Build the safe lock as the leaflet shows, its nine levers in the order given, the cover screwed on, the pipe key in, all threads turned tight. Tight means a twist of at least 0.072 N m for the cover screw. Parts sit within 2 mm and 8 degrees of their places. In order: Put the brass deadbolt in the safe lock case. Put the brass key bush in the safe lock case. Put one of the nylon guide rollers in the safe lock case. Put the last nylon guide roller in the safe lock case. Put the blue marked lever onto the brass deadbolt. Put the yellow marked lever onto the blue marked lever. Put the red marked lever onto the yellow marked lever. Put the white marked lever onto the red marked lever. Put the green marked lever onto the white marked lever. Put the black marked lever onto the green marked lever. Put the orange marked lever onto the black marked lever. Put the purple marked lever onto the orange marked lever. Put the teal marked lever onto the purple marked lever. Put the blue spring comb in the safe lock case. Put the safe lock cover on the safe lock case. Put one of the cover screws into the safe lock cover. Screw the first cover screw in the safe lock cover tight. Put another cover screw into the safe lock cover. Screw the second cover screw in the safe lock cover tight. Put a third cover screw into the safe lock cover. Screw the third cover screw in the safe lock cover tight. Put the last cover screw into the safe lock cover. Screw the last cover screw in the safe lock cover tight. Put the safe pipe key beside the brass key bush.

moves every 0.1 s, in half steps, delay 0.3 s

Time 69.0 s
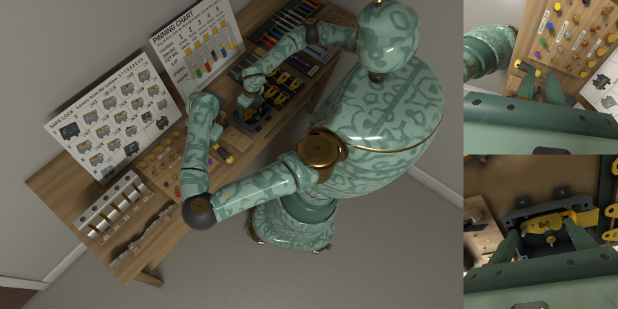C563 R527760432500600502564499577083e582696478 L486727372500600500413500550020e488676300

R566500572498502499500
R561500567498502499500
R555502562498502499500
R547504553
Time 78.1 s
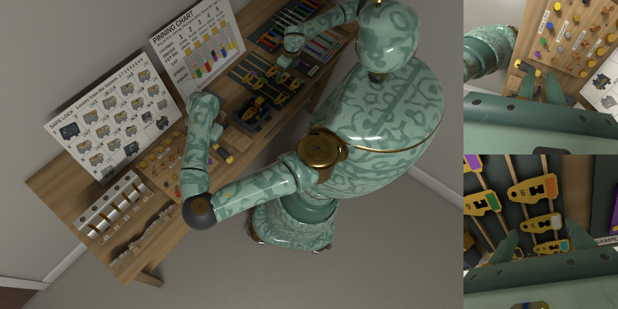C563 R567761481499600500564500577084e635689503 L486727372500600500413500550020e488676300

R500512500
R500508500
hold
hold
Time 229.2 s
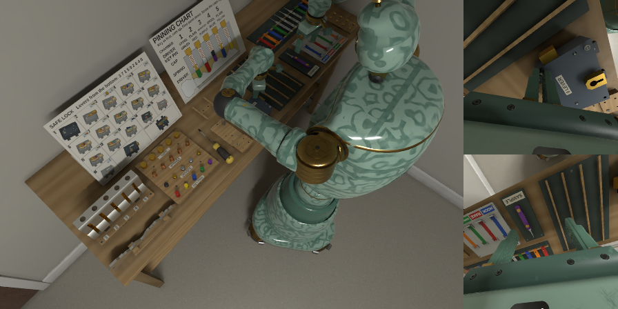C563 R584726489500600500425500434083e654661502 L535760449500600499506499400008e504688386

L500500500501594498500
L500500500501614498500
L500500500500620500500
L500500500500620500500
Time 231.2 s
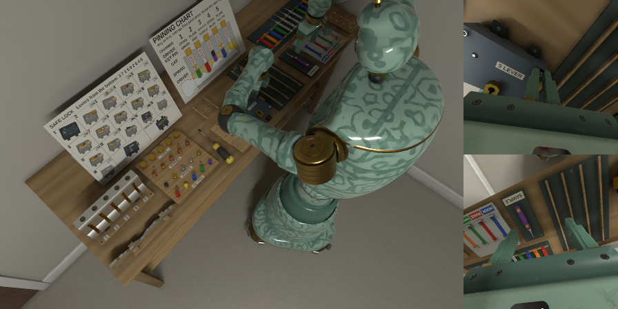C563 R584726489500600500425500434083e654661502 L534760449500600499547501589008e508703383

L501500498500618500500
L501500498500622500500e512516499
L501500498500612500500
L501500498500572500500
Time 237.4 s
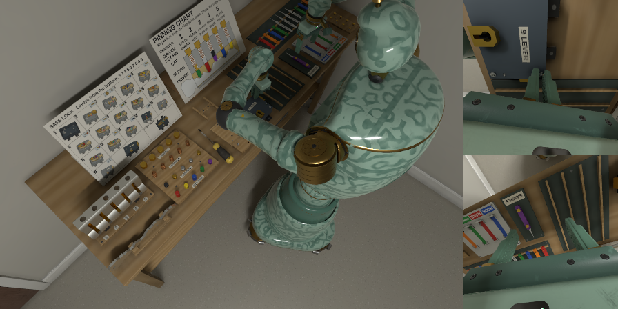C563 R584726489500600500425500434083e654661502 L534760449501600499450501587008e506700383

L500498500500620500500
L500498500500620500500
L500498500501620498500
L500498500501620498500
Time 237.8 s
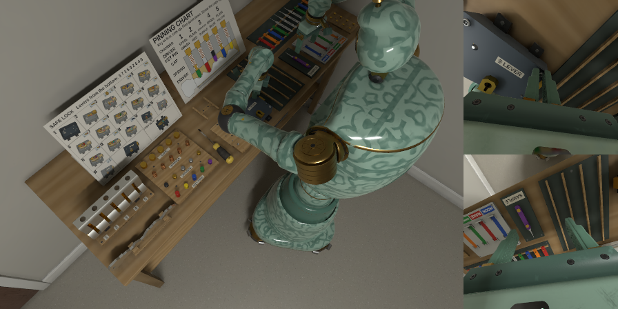C563 R584726489500600500425500434083e654661502 L534760449500600499536501593008e508703383

L500498500501622498500
L501498498500620500500
L501500498500620500500
L500500500500594500500
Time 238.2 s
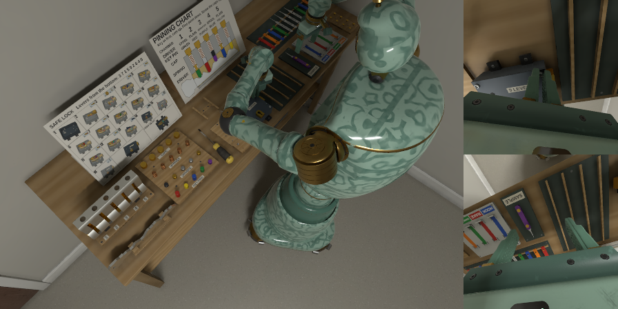C563 R584726489500600500425500434083e654661502 L534760449500600499595500532008e509706382

L500500500500548500500
hold
hold
L500498500500500500510
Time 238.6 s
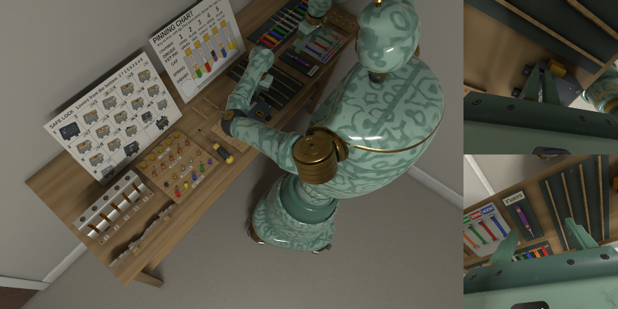C563 R584726489500600500425500434083e654661502 L535760449500600499588500452008e510708382

L500498500500500500507
hold
L501500498
L501500498501492498500
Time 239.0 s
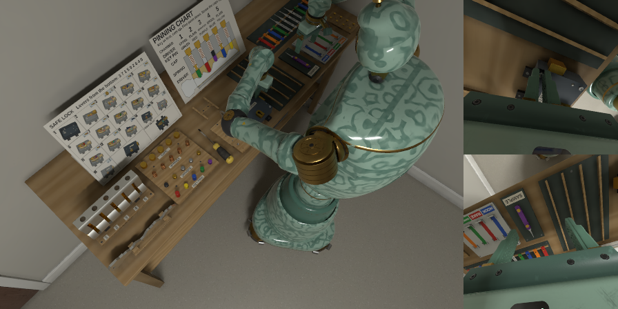C563 R584726489500600500425500434083e654661502 L534760450500600499585500448017e510708382

L501500498500452500500
L500498500500406500500e497498501
L500498500500384500500
L501500498500380500500
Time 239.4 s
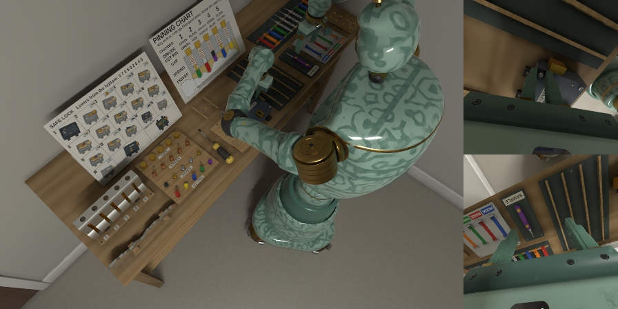C563 R584726489500600500425500434083e654661502 L534760450500600499586499449015e510708382

L501498498500380500500
L501498498499380502500
L500498500499378502500
L500500500500380500500
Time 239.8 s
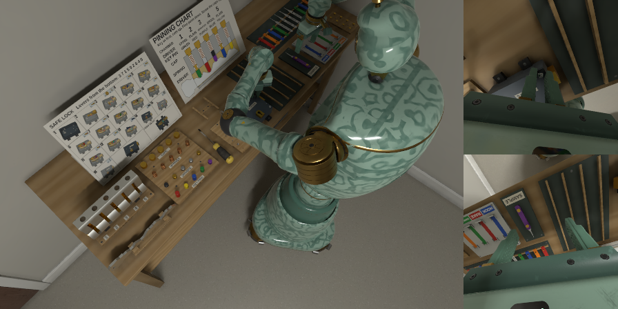C563 R584726489500600500425500434083e654661502 L534760450501600499597500524015e509706382

L500498500500380500500
L501500498500380500500
L501498498499380502500
L500498500500378500500e497490501
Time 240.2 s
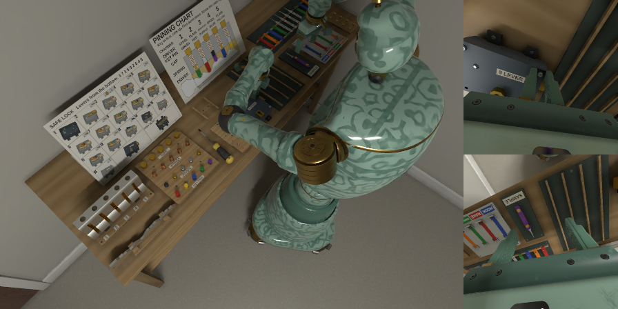C563 R584726489500600500425500434083e654661502 L534760450500600499543501590015e508703383

L500498500500380500500
L501500498500380500500
L501500498500380500500
L501500498500380500500
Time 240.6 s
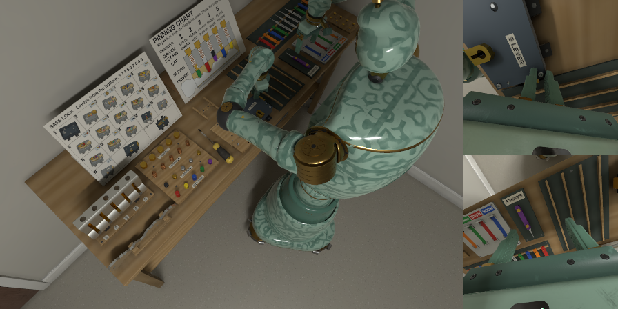C563 R584726489500600500425500434083e654661502 L535760450500600499457501590015e507700383

L500498500500378500500
L500498500500380500500
L500498500498380499500
L501500498498380499500
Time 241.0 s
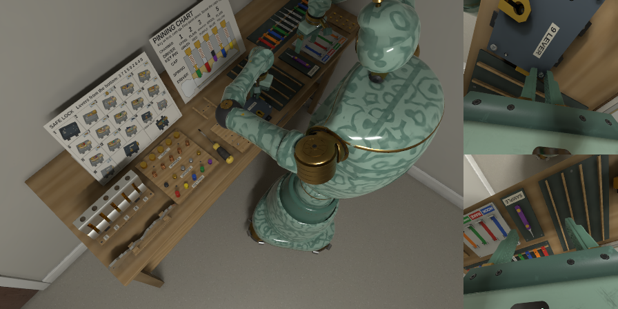C563 R584726489500600500425500434083e654661502 L535760449500600500403500524015e505697384

L501500498500380500500
L501498498500378500500
L501498498500380500500
L500500500500388500500
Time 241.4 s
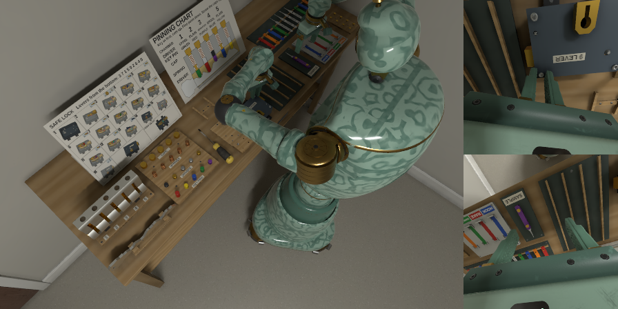C563 R584726489500600500425500434083e654660502 L534760449500600499420500440015e505693385

L502498501500428500500
hold
L501498498500496500500
hold
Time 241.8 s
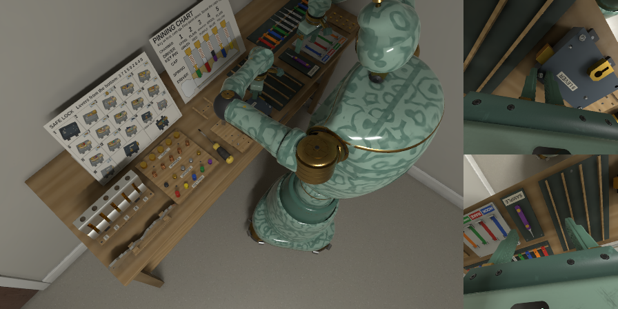C563 R584726489500600500425500434083e654660502 L534760449501600499494499400015e504689386

hold
L500500500500500500485
hold
hold
hold
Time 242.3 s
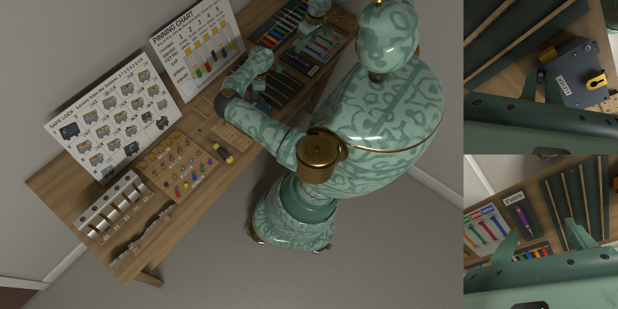C563 R584726489500600500425500434083e654660502 L535760449501600499507499400015e504688386

L500500500500510500500
L500500500500550500500
L500500500500594500500
L500500500500616500500
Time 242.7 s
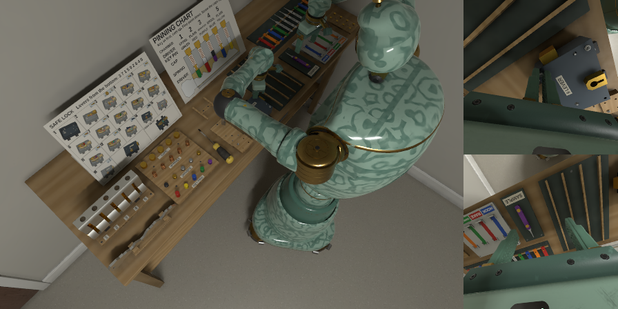C563 R584726489500600500425500434083e654660502 L534760449501600499506499400008e504688386

L500500500500618500500
L500500500500622500500
L500500500501622498500
L500500500501620498500e504526493
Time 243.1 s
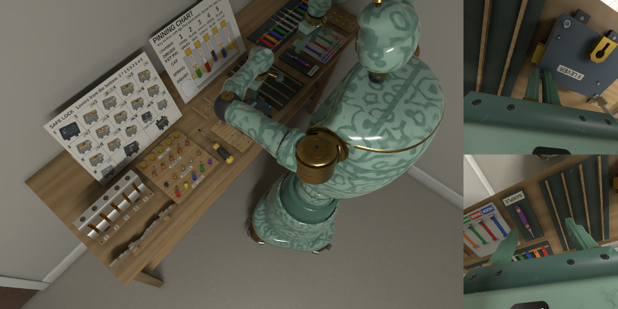C563 R584726489500600500425500434083e654661502 L534760449500600499442499418008e505691385

L500500500500618500500
L500500500500618500500
L500500500501620498500
L500500500501620498500
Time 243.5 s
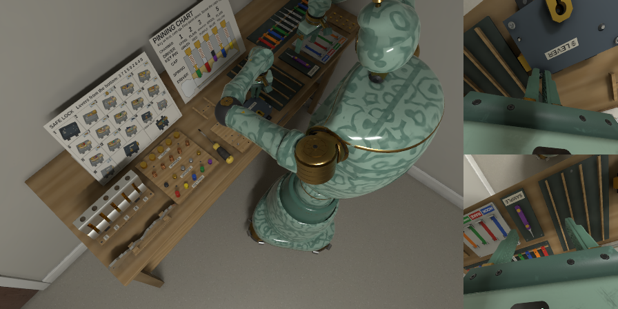C563 R584726489500600500425500434083e654661502 L534760449500600499400500494008e505695384

L500500500500620500500
L500500500500622500500
L500500500500620500500
L500500500501622498500
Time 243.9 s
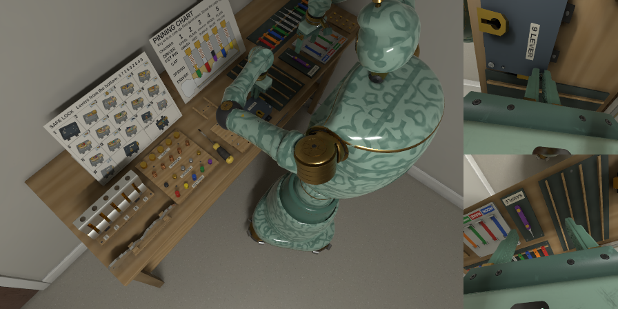C563 R584726489500600500425500434083e654661502 L534760449500600499432501573008e506699383

L500500500501620498500
L500500500501620498500
L500500500502620501500
L501500498502620501500
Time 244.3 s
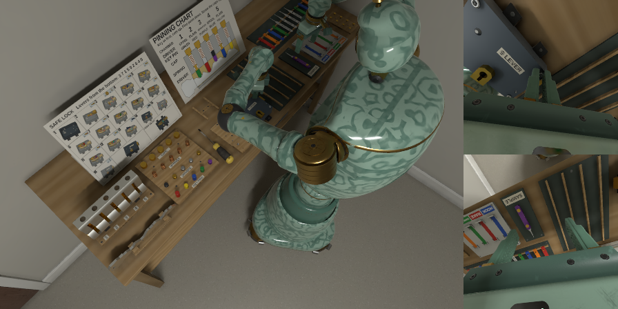C563 R584726489500600500425500434083e654661502 L534760449500600499514501599008e507702383

L501500498500620500500
L501500498498620499500e510518499
L501500498498620499500
L501500498501622498500
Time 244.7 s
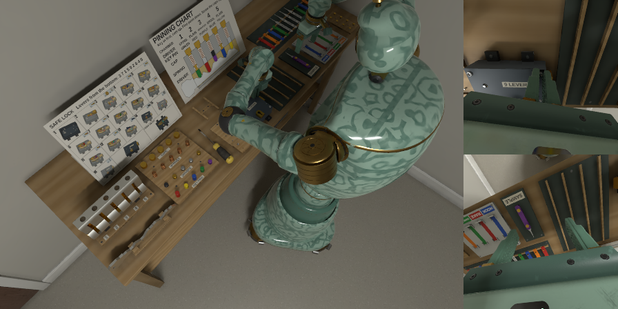C563 R584726489500600500425500434083e654661502 L534760449500600499586501551008e508704382

L501500498501610498500
L501500498500570500500
hold
hold
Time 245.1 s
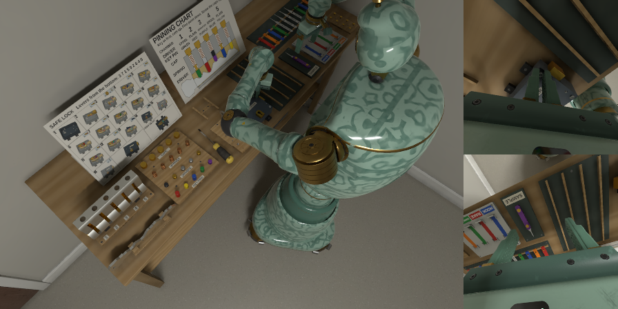C563 R584726489500600500425500434083e654661502 L535760450500600500594500467008e510708382

hold
L500500500500500500510
L501500498498500499508
hold
L500500500500500500500
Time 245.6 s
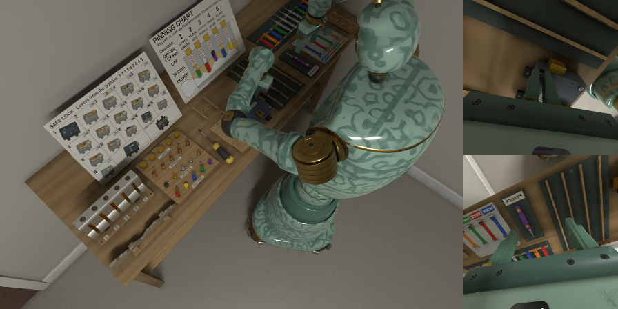C563 R584726489500600500425500434083e654661502 L535760450500600500585500448008e510708382

L500498500502474501500
L501498498500426500500
L498498499500392500500
L500498500500382500500
